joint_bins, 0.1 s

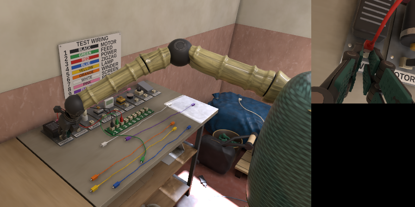R joints 103 0 50 63 -91 -53 80, 996 96 53, 48 -10 -87, -20 -98 0, 12. Torso joints 680. Base. Camera 238 750 773, 36 -79 -50, -89 -46 7

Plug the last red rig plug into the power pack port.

127 128 128 127 128 129 128 0 128 128 128 128
